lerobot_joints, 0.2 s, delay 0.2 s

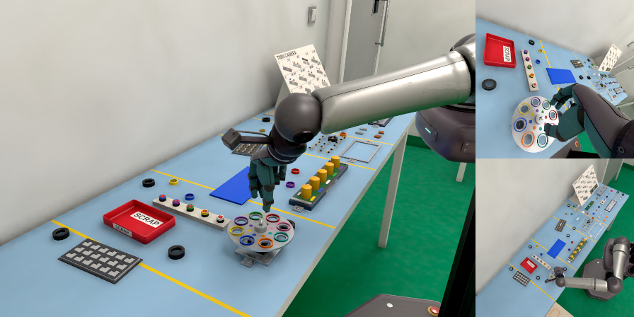R joints -83 80 -71 79 37 66 87, 501 291 129, 1 0 -100, 42 -91 1, 39, tips 15 20 125, 24 74 126, 6 73 125, -10 41 66, -22 39 59. Torso joints 759. Base. Camera 420 962 517, 18 -90 -41, -98 -19 0
{"j1.pos": -82.9, "j2.pos": 79.8, "j3.pos": -70.9, "j4.pos": 79.3, "j5.pos": 36.7, "j6.pos": 65.6, "j7.pos": 86.9, "grip.pos": 41, "thumb_x.pos": 15.2, "thumb_y.pos": 19.6, "thumb_z.pos": 124.6, "index_x.pos": 23.9, "index_y.pos": 74.1, "index_z.pos": 125.8, "middle_x.pos": 6.1, "middle_y.pos": 72.8, "middle_z.pos": 125.0, "ring_x.pos": -9.8, "ring_y.pos": 40.6, "ring_z.pos": 65.7, "little_x.pos": -21.6, "little_y.pos": 39.0, "little_z.pos": 59.5, "t1.pos": 758.9, "forward.pos": 0.0, "left.pos": 0.0, "turn_left.pos": 0.0}

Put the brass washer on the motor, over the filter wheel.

{"j1.pos": -82.9, "j2.pos": 79.9, "j3.pos": -70.9, "j4.pos": 79.3, "j5.pos": 36.8, "j6.pos": 65.6, "j7.pos": 86.8, "grip.pos": 74, "thumb_x.pos": 14.6, "thumb_y.pos": -12.4, "thumb_z.pos": 123.6, "index_x.pos": 15.7, "index_y.pos": 105.9, "index_z.pos": 123.9, "middle_x.pos": 6.2, "middle_y.pos": 43.3, "middle_z.pos": 75.3, "ring_x.pos": -9.9, "ring_y.pos": 40.8, "ring_z.pos": 65.4, "little_x.pos": -21.2, "little_y.pos": 38.8, "little_z.pos": 59.1, "t1.pos": 758.8, "forward.pos": 0.0, "left.pos": 0.0, "turn_left.pos": 0.0}
